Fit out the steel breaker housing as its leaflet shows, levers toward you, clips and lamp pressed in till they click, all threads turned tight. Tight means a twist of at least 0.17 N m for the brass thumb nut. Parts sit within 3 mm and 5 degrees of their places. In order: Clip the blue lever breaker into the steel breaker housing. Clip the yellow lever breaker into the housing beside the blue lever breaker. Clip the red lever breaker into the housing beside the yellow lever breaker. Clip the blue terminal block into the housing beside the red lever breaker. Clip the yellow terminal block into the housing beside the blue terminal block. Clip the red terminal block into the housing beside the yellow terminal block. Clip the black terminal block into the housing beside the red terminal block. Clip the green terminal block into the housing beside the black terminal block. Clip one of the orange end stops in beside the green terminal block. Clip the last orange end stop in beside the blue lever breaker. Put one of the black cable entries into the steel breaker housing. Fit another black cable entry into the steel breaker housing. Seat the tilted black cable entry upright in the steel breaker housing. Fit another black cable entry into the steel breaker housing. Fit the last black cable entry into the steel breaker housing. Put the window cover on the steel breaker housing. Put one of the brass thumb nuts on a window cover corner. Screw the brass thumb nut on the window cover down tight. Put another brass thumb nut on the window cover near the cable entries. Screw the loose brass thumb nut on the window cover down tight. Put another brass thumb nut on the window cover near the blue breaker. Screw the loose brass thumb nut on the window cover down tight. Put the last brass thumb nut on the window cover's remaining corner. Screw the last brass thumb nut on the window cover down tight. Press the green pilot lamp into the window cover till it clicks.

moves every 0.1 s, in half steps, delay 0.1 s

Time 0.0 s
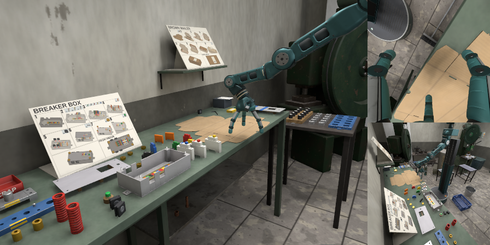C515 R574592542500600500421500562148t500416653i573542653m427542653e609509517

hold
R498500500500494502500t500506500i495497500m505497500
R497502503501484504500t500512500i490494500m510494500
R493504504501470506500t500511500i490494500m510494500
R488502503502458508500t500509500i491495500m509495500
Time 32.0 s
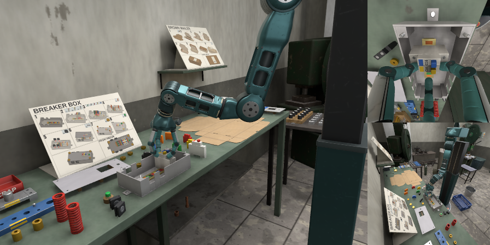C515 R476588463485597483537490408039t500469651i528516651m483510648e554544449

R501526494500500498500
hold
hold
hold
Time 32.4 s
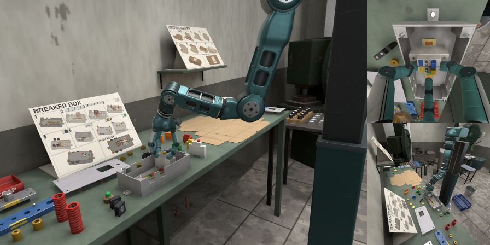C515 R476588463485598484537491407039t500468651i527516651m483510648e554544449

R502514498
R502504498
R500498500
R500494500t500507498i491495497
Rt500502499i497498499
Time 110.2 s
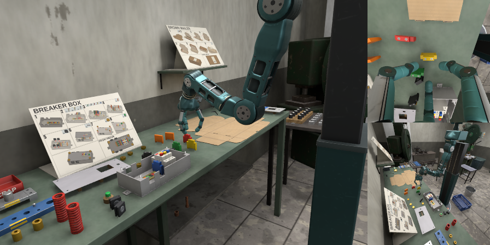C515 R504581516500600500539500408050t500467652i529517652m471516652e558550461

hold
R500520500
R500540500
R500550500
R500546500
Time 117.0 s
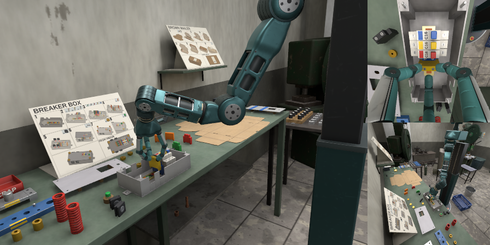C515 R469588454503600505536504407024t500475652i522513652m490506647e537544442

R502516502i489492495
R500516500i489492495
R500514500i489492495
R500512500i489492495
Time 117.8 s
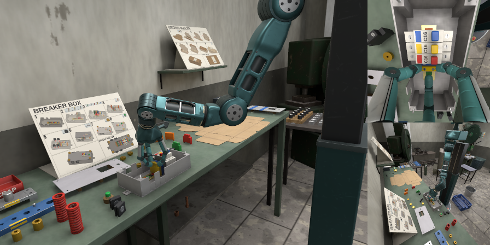C515 R469593454503600506536504407024t500475652i522513652m490506647e538544443

Ri490492496
Ri490492496
Ri490492496
Ri489491496
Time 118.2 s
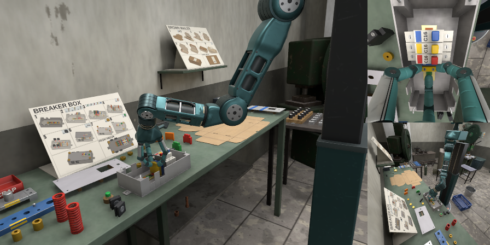C515 R469593454503600506536504407024t500476652i522513652m490506647e538544443

R500510500i489491496
R500512500i489491496
R502516500i489491496
R502520500i489491496
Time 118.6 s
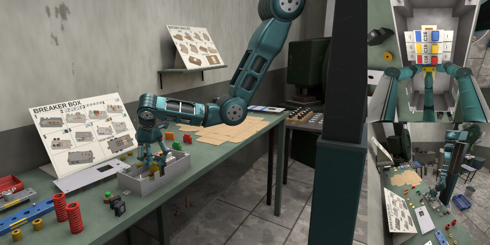C515 R469593454503600506536504407024t500476652i522513652m490506647e538544443

R502522500t500509497i489491496
R502526500
R502528498
hold
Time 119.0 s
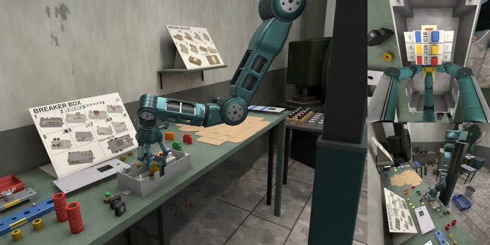C515 R469593455503600506536505407024t500476652i522513651m490506647e538544442

hold
hold
R502518498
R502508500
R500500500
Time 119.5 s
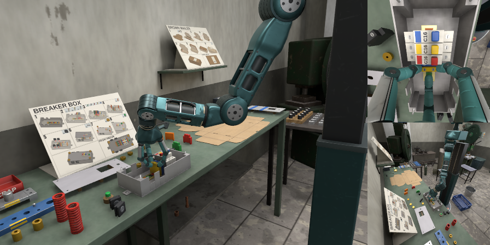C515 R469593455503600506536504407024t500476652i522513651m490506647e538544443

R500494500t500507498i490495497
Rt500502499i496498498
Rt500500499i500500499
Rt500499499i501500499m499501500
Rt500499499i501501499m498501500
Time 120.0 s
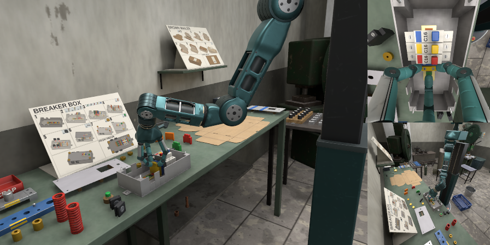C515 R469593454503600505536504407027t500474652i524514652m490506647e538544443

Rt500498500i501501500m497502501
R502498500i501501500m498501500
hold
R500496500m495503501
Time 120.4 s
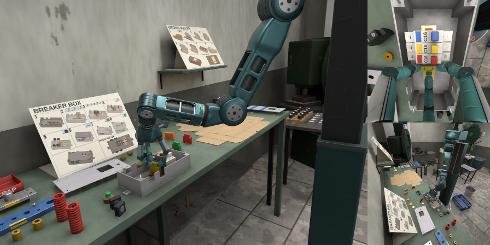C515 R469592454503600505536504407031t500472652i525514652m488507647e538544443

R500482500i499499500
R500464502m494503502
R502448508i500500501m494504503
R504440522t500496500i503502500m491505503
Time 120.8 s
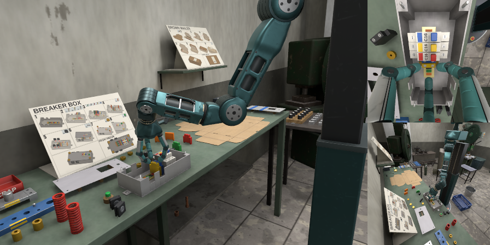C515 R469586455503600505536504407035t500472652i524514652m482511649e538544443

R515444554498502498500t500495501i505503501m491505503
R529458586497504496500i504502500m493504502
R539478607497504496500m495503501
R543492618498502498500
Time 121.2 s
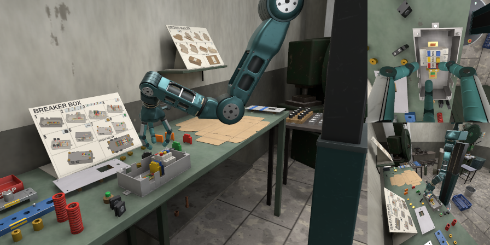C515 R474577471504600503534502406048t500467653i528516652m473516652e539544449

R545502620498502500500
R545508620498502500500
R543510618498502500500
R541512618500502502500
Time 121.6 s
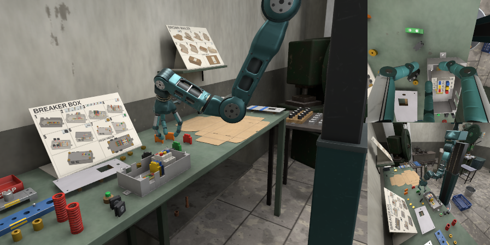C515 R483578496504600501533500406050t500467653i529517652m471517652e544546458

R541512618500504502500
R543510616500502502500
R544508610499502504500
R541508598
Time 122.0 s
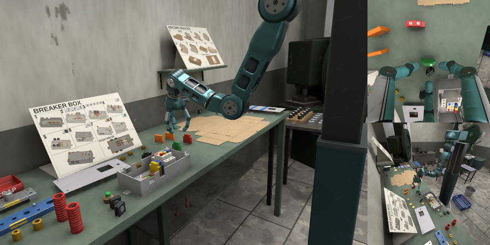C515 R492580520502600500531499405050t500467653i529517652m471517652e547545468

R534506581
R527504566500500502500
R519504547
R512502532
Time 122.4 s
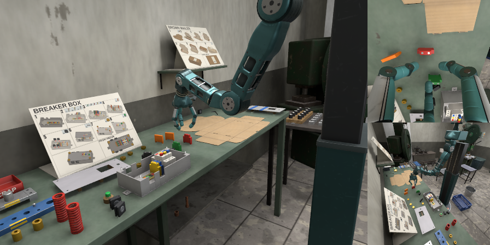C515 R498581535501600499531499405050t500467653i529517652m471517652e548544474

R507500515
hold
R500500500
hold
hold
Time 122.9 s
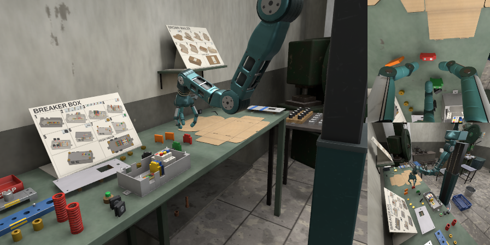C515 R499581537501600500531499405050t500467653i529517652m471517652e548543475

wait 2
R500520500
R500540500502502502500
R500550500
R500546500
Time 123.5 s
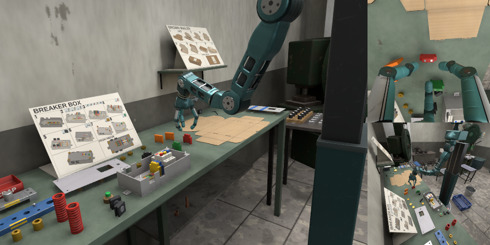C515 R499587537500600500530500405050t500467653i529517652m471517652e549544474

R500536500
R500526500
R500514500
hold
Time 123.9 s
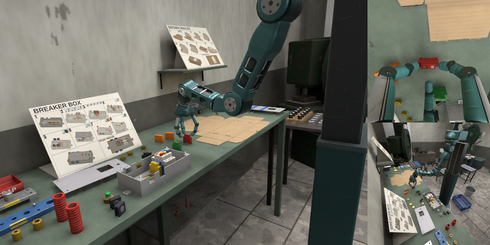C515 R499593537500600500530500405050t500467653i529517652m471517652e550545473

R500500500
Rt500503500i498499500m502499500
Rt500509500i493496500m507496500
Rt500513500i490494500m510494500
Rt500506500i490494500m510494500
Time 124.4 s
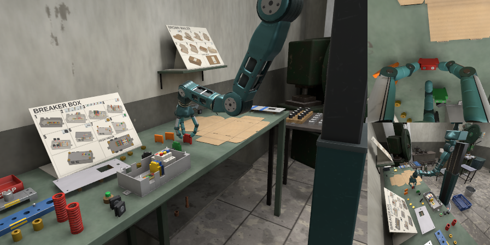C515 R499594537500600501530501405041t500472653i525515652m475515652e550545473

Rt500500499i501500500m504497500
Rt500504499i497498499
Rt500509497i493496497m504498498
Rt500513496i487493495m509495495
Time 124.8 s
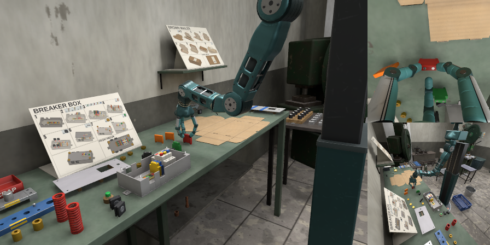C515 R499594537500600501530501405033t500475653i524514653m481511652e550545473

Rt500513495i485491493m511494494
Rm507496496
Rt500511496
hold
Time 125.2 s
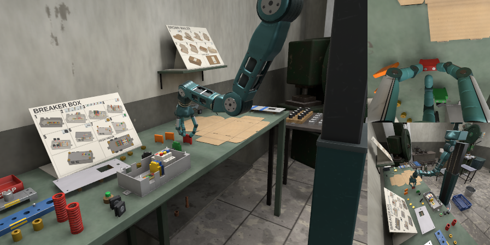C515 R499594537500600501530500405023t500477653i523513653m491505647e550545473

hold
R500490500
R500480500
R500472500
R500470500
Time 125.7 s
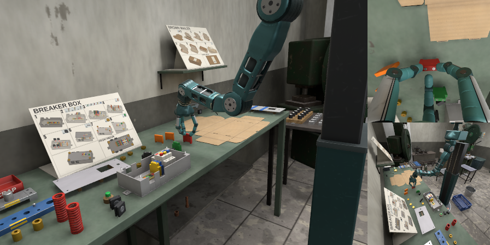C515 R499591537500600501530501405023t500477653i523513653m491505647e550545474

R500472500
R500478500
R498488500
R500496500
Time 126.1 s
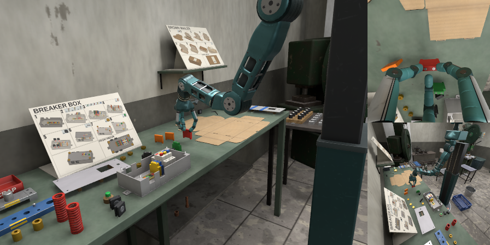C515 R499586537500600501530501405023t500477653i523513653m491505647e549544474

hold
hold
R497482496
R492462489
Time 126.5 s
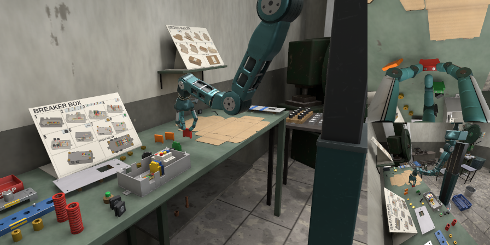C515 R499585537500600500530500405023t500477653i523513653m491505647e549544474

R481454467
R470458441500498498500
R461470414
R456480397500498498500
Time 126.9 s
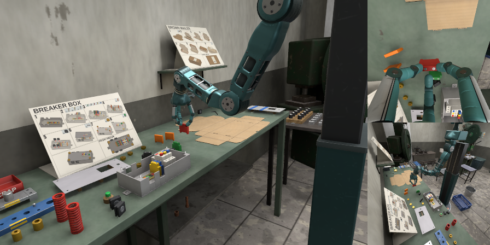C515 R493576526501600501531501405023t500477653i523513653m491505647e546544471

R456486386500498498500
R455486384i484493494
R456482386498496500500i484493494
R458476388i484493493
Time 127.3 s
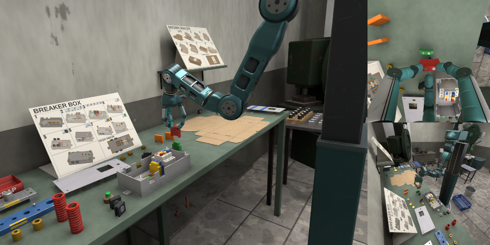C515 R484573501501600501533501405023t500477653i523513653m491505647e543545461

R458472388498498498500i484493493
R456470386498498498500i484493493
R458476386498496500500i484493494
R460482388i484493494
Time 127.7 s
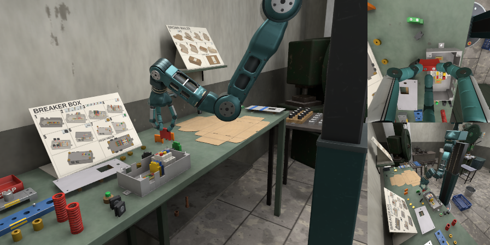C515 R475567478501600501534500406023t500477653i523513653m491505647e537543453

R465492395i484493493
R467502404500498502500i484493493
R475512423i484493493
R480518439i484493493
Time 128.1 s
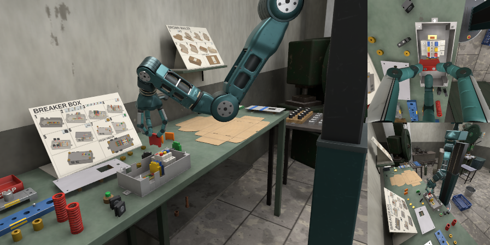C515 R468567457500600501536501407023t500477653i523513653m491505647e532541444

R486518458i484493493
R491516473498498500500i484493493
R495508487i484493494
R499504496498500502500i484493494
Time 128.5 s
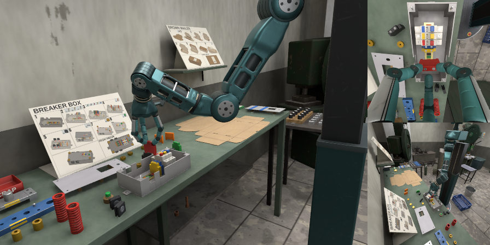C515 R466570451500600501536500407023t500477653i523513653m491505647e532540441

R500500500i484493493
Ri484493493
Ri484493493
Ri484494493
Ri484494493
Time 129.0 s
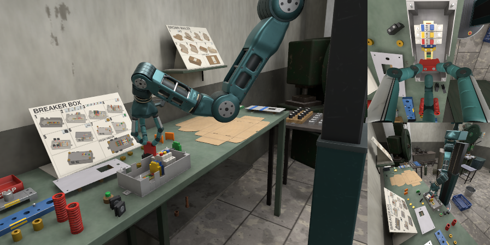C515 R466570451499600500536500407023t500477653i523513653m491505647e532541442

Ri484494493
Ri484494494
Ri484494494
R500502500i484494494
R500514500504500497500i484494493
R500528500507500495500i484494493
R498544500509500494500i484494493
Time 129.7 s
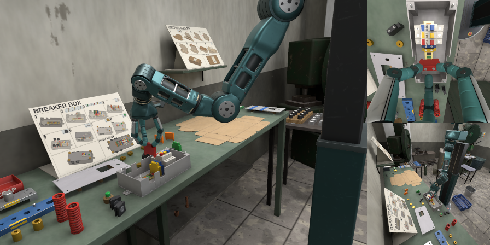C515 R466573451501600503536502407023t500477653i523513653m491505647e532541441

R498554500507500497500i484494494
R500554502i484494494
R502548502502500500500i484494494
R503538504i484494493
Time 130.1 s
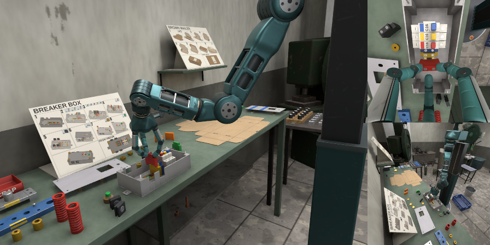C515 R466584451503600506536505407023t500477653i523513653m491505647e534542441

R503530504i484494493
R503524504i484494493
R503520504i484494494
R503518504i484494494
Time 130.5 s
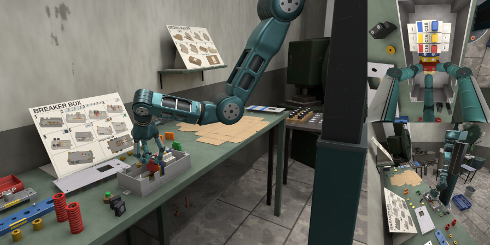C515 R467590452503600507536505407023t500477653i523513653m491505647e536543441

R500516502i484494494
R500514500i484494494
R500510500i484494493
R500510500i484494493
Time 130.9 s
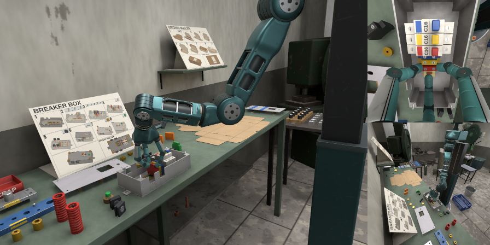C515 R467592452503600507536505407023t500477653i523513653m491505647e536543441

R500512500i484494494
R500512500i484495494
Ri484495494
Ri484495494
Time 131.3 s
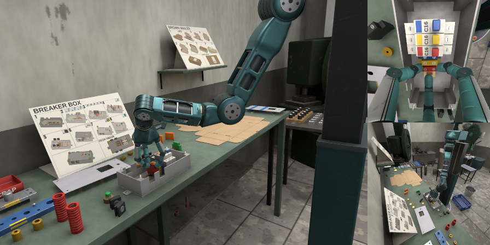C515 R467593452503600507536505407023t500477653i523513652m491505647e536543441

Ri484495494
Ri484495495
Ri484495495
Ri484495495
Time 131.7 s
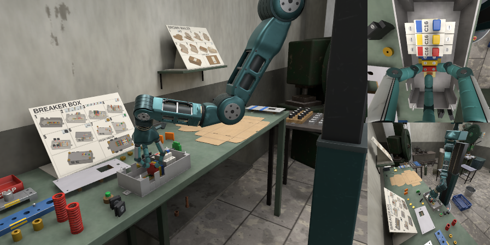C515 R466593452503600507536505407023t500477653i523513652m491505647e536543441

R502514498i484495495
R502518498i484495495
R504520497i484495495
R504522497i484495495
